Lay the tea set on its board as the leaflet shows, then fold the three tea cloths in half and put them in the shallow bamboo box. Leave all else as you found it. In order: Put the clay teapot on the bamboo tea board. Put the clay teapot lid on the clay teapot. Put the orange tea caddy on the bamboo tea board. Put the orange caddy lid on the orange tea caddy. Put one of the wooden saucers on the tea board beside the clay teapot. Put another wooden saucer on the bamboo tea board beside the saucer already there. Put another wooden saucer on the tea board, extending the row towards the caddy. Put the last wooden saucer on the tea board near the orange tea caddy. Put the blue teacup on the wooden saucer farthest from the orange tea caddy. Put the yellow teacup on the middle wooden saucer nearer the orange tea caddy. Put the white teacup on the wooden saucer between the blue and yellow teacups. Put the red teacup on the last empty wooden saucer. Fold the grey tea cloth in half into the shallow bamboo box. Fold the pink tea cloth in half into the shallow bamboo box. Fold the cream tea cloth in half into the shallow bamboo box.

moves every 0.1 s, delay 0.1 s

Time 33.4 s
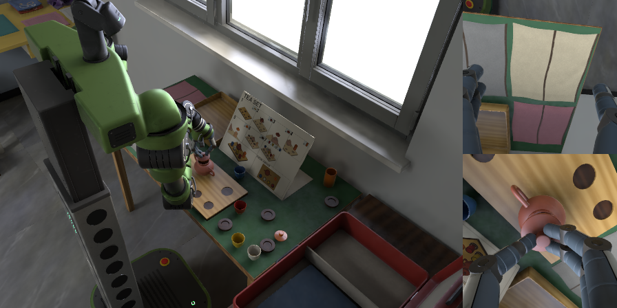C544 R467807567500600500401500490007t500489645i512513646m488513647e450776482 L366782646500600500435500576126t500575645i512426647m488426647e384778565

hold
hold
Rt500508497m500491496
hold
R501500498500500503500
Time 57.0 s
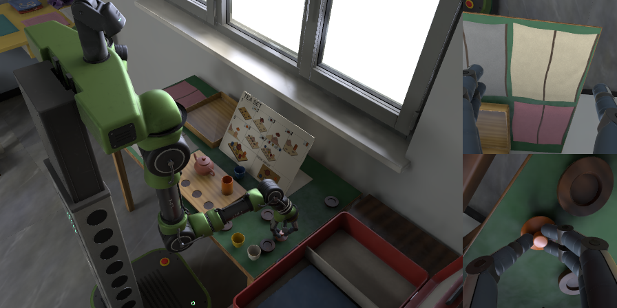C544 R544830482495600500400495507008t500485645i512510646m488511647e451783448 L366782646500600500435500576126t500575645i512426647m488426647e383778565

Ri500496499
hold
Rm500494498
Ri500496498
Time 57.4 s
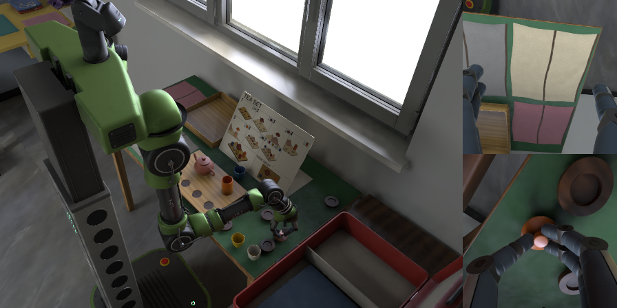C544 R544830482495600500400495507008t500485645i512510647m488511647e451783448 L366782646500600500435500576126t500575645i512426647m488426647e383778565

hold
hold
R499490499t500507497i500495498
R499479499501500500500m500493497
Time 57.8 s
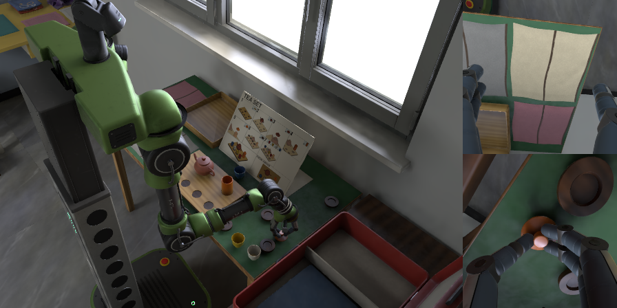C544 R544830482495600500400495507008t500485645i512510646m488511647e451783448 L366782646500600500435500576126t500575645i512426647m488426647e383778565

R499464500
R498454502
R492451508
R484455516t500508497
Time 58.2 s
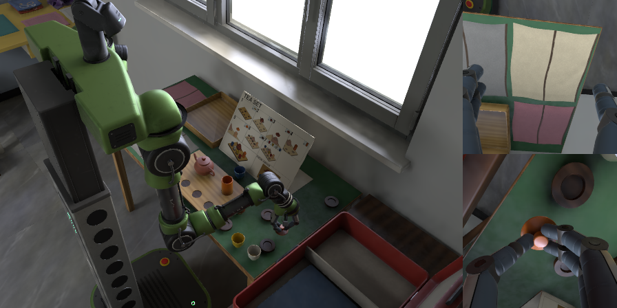C544 R543817483495600501400495507008t500485645i512510646m488511647e453783449 L366782646500600500435500576126t500575645i512426647m488426647e383778565

R475465526
R468475532
R464482537
R462486538
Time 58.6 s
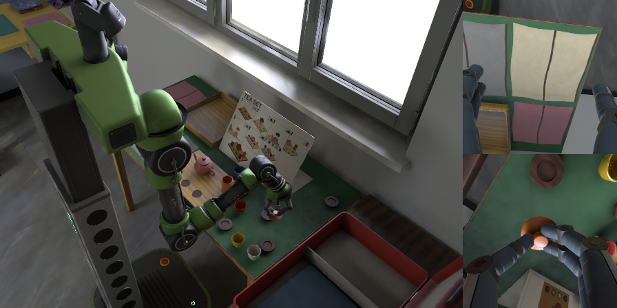C544 R534807493495600501400495507008t500486645i512510646m488511647e452783449 L366782646500600500435500576126t500575645i512426647m488426647e383778565

R462487539
R462488538
R463488539
R463488538
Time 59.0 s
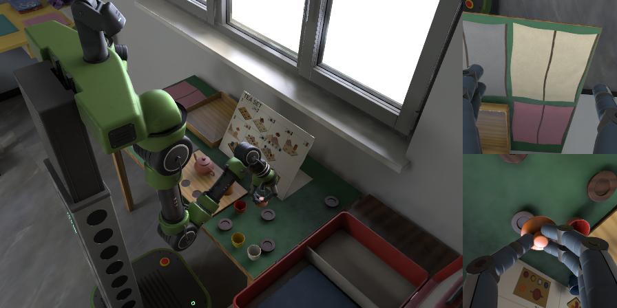C544 R521803506495600501400495507008t500486645i512510646m488511647e452783450 L366782646500600500435500576126t500575645i512426647m488426647e383778565

R463489539
R462490539
R462492539
R462494540
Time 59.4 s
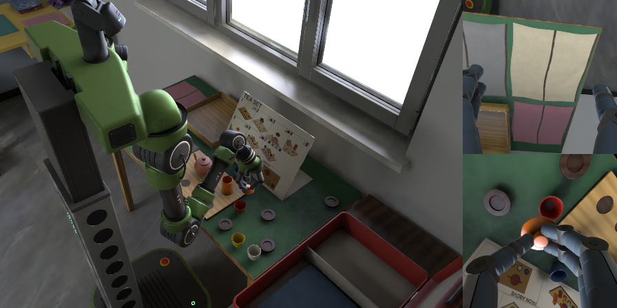C544 R509800519495600501400495507008t500486645i512510646m488511647e454782454 L366782646500600500435500576126t500575645i512426647m488426647e383778565

R463497540
R464499540
R466506537
R470513532
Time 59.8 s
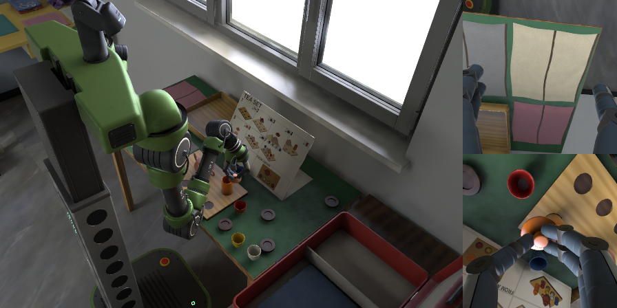C544 R497800532495600500400495507008t500486645i512510646m488511647e455782460 L366782646500600500435500576126t500575645i512426647m488426647e383778565

R480517521
R489517511
R496512503
hold
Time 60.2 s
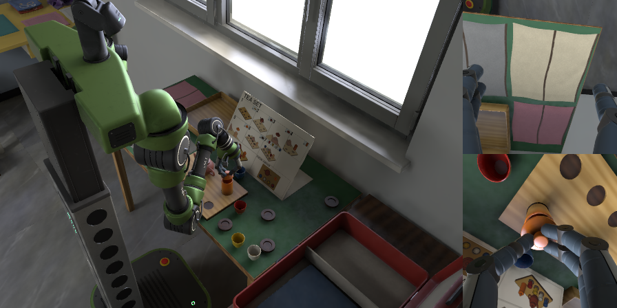C544 R492805538495600501400495507008t500486645i512510646m488511647e455781462 L366782646500600500435500576126t500575645i512426647m488426647e383778565

R500502498
hold
hold
hold
R500500499
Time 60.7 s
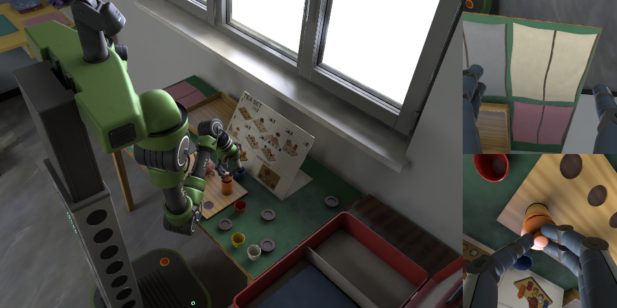C544 R492806537495600501400495507008t500486645i512510646m488511647e454781461 L366782646500600500435500576126t500575645i512426647m488426647e383778565

R500502499
R500504499
R500505499
R500505499
R500505499
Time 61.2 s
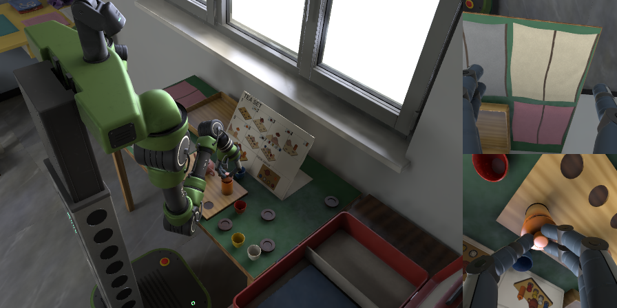C544 R492807537495600501400495507008t500486645i512510646m488511647e454782461 L366782646500600500435500576126t500575645i512426647m488426647e383778565

R500504499
R500504499
R500504499
R500504498
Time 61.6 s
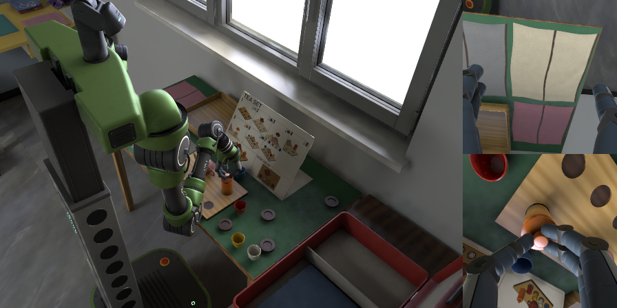C544 R492809538495600501400495507008t500486645i512510646m488511647e454782460 L366782646500600500435500576126t500575645i512426647m488426647e383778565

R500504498
R500503498
R500503499
hold
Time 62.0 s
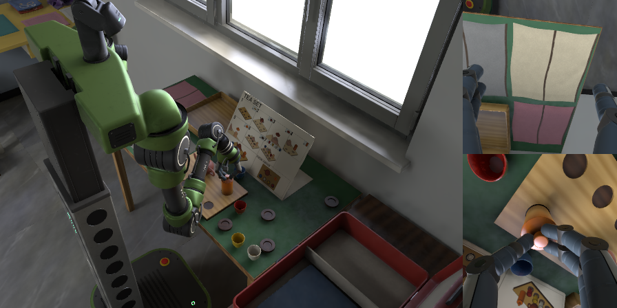C544 R492810537495600501400495507008t500486645i512510646m488511647e454782460 L366782646500600500435500576126t500575645i512426647m488426647e383778565

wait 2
Rt500504499i500497499m500496499
Rt500499500i500499500m500499500
Rt500498500i500502500m500502500
Rt500497500i500503500m500503500
Rt500497500i500504500m500504500
Rt500492500i500511500m500510500
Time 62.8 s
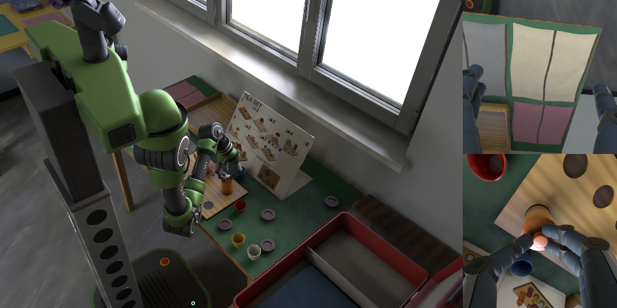C544 R492811537495600501400495507012t500483645i512512646m488513647e454782460 L366782646500600500435500576126t500575645i512426647m488426647e383778565

Rt500487500i500512500m500511500
Rt500487500m500509500
Rt500497500
hold
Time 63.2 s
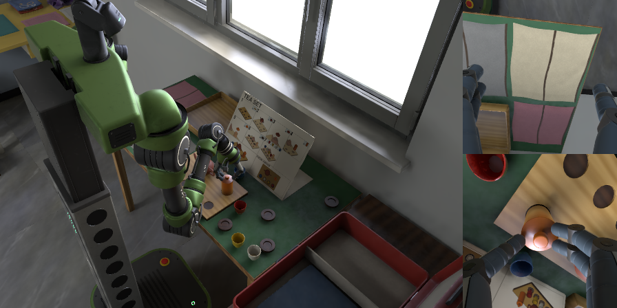C544 R492811538495600501400495507036t500470645i512524646m488524647e454782460 L366782646500600500435500576126t500575645i512426647m488426647e383778565

hold
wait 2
R500492499t500499500i500502500m500502500
R499483497t500496500i500505500m500505500
R499475492500499500500
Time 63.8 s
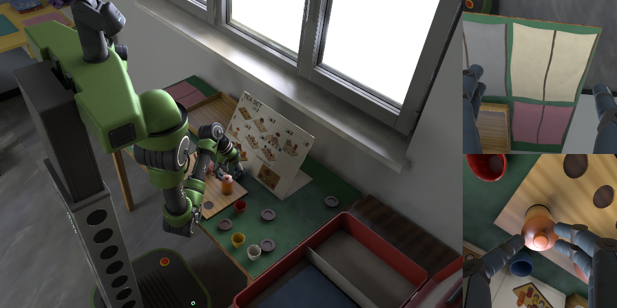C544 R492810537495600501400495507036t500473645i512526646m488526647e454782460 L366782646500600500435500576126t500575645i512426647m488426647e383778565

R498473484t500496501i500504500m500504500
R498480473500497499500t500496500i500504500m500504500
R497490463500496498500t500496500i500504500m500504500
R497499457500495498500t500495500i500505500m500505500
